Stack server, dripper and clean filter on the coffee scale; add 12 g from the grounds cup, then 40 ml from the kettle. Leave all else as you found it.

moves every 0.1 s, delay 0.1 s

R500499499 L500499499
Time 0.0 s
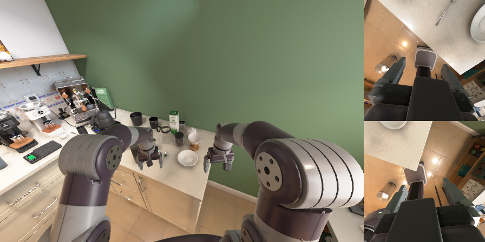C534 R541631337499600500599501515094e543539276 L460646352500600500599500515094e454552293 E492535

R500498499 L500498499
R500494498e500494500 L500494498e500494500
R499488498e500488500 L500488498e500488500
R499483499e500483501 L500483499e500484501
R500479499e500481500 L500479499e500481500
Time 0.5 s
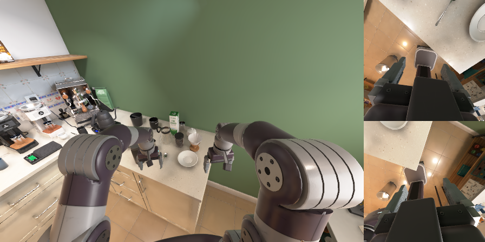C534 R541630336499600500599501515094e543538276 L460645352500600500599500515094e454551293 E492535

R500475499e500479498 L500475499e500478498
R500474499e500478498 L500474499e500478498
R500475499e500477500 L499476499e500478499
R500478499e500478501 L499478499e500478500
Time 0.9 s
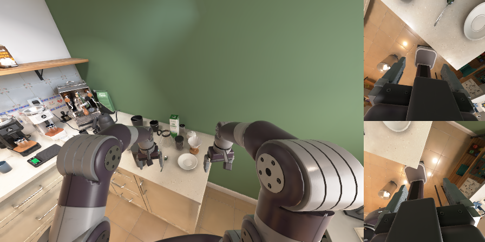C534 R541629337499600500599501515094e543538275 L460644352500600500599500515094e454550292 E492535

R499479499e500479500 L500478499e500479500
R500478499e500479500 L500478499e500479500
R500478498e500479500 L500478498e500479500
R500478498e500479500 L500478498e500478500
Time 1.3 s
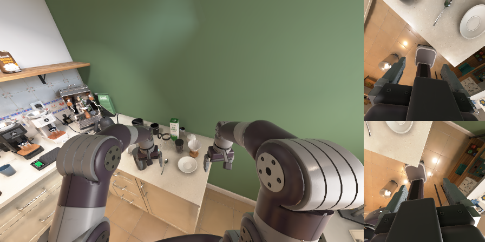C534 R541629337499600500599501515094e544539275 L460644351500600500599500515094e454552292 E492535

R500478498e500479500 L500478499e500479501
R500479499e500479500 L500478499e500479501
R499479499e500480501 L500479499e500479500
R499479499e500480500 L500480499e500480500
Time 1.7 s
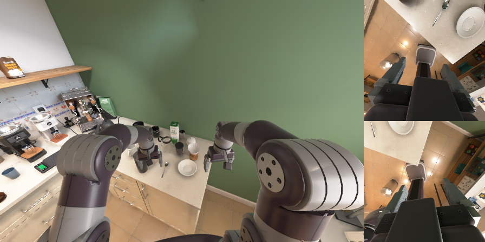C534 R541629337499600499599501515094e543539275 L460644352500600500599500515094e454552292 E492535

R500479499e500480500 L499479499e500480500
R500478498e500479500 L499478498e500479500
R500478498e500479500 L500478498e500479500
R500479499e500480500 L500479498e500480500
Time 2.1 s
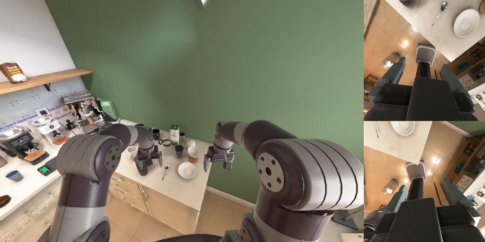C534 R541629336499600500599501515094e543538275 L460644351500600500599500515094e454550292 E492535

R500480499e500481500 L500480499e500481501
R500483499e500482501 L500483499e500481502
R499488498e500484502 L500488499e500484503
R499493498e500490501
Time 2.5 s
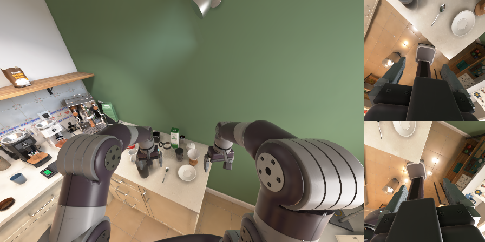C534 R541630337499600500599501515094e543539276 L460645352500600500599500515094e454552293 E492535

hold
R500499499
hold
hold
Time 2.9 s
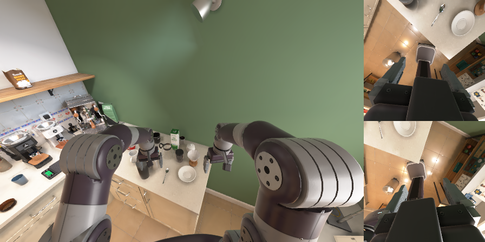C534 R541631337499600499599501515094e543539276 L460646352500600500599500515094e455552293 E492535

hold
E509501
E532504
E564508
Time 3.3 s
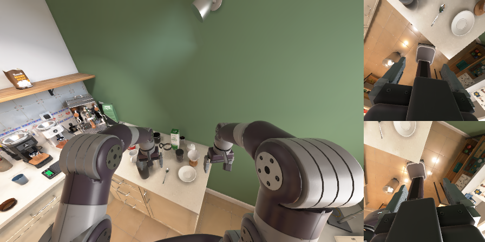C534 R543631336499600500599501513094e544539275 L463646353500600500599500513094e456552294 E493535

L499498498 E597513
E622516
E634518
E633517
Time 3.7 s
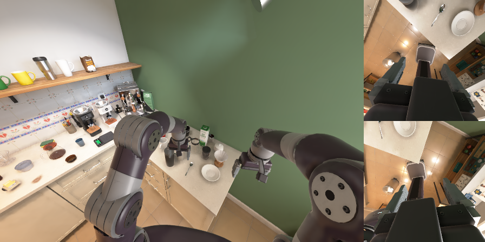C538 R590629303499600500593501464094e562538250 L526644357500600500593500464094e493550308 E521539

E617515
E589512
E553507
L499499499
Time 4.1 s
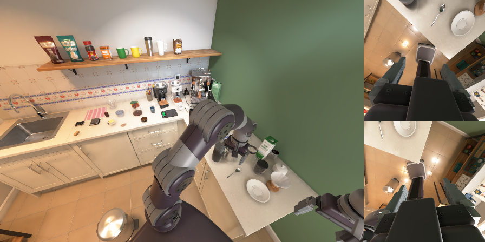C541 R613628260499600500569501428094e565537223 L578643335500600500569500428094e527549305 E546542

hold
hold
hold
hold
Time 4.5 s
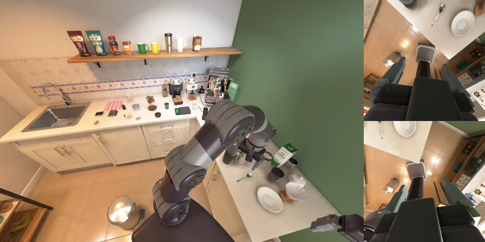C542 R614628257499600501567501426094e565536221 L581643332500600500567500426094e529549305 E548542

hold
R503505504500497498460
R508512510499494497460
R514519516498491496460
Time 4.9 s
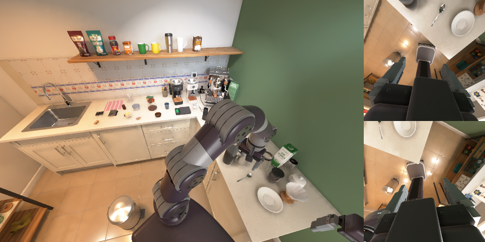C542 R615630258501600500569500428076e568537224 L581643332500600500567500426094e530549305 E548542

R519525522498488494469
R523532527497486493500
R526537532497484491500
R528539534497482490500
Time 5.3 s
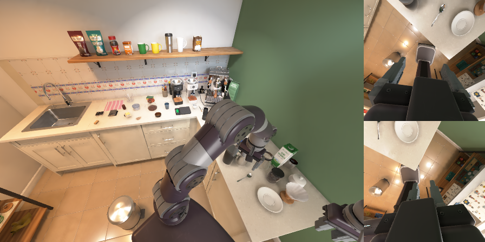C542 R624642268509600496581490443030e579543236 L581643332500600500567500426094e529549304 E548542

R529540535498481490500
R529540535498481490500
R529539535498481490500
R529539535498481489500
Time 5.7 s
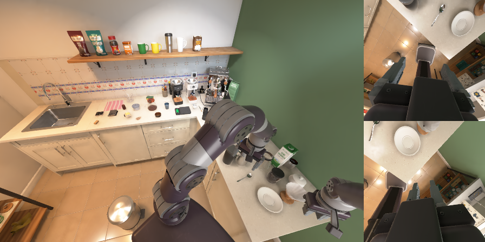C542 R637661284523597496592476468030e591557252 L581643332500600500567500426094e529549304 E548542

R529539535498482489500
R527537534499482490500
R526534532499483490500
R523530529499485491500
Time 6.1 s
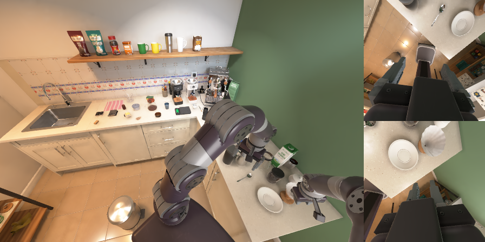C542 R650678299537593501593463495030e598575264 L581643332500600500567500426094e529549304 E548542

R520527525500487492500
R518523521500489493500
R515519517500491495500
R512516511500494496500
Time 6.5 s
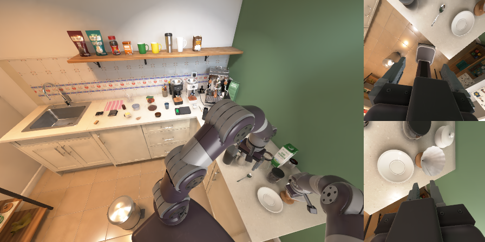C542 R659691310545589507588454513030e602589270 L581643332500600500567500426094e529549304 E548542

R509514506
R507510502
R505506500
R502502500
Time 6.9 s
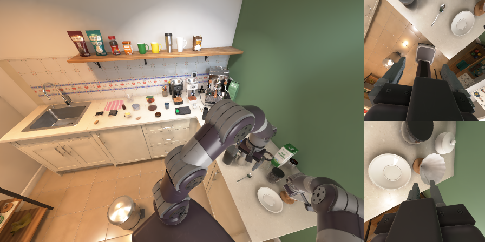C542 R662697312547588508587453515030e604595271 L581643332500600500567500426094e529549304 E548542

hold
hold
hold
hold
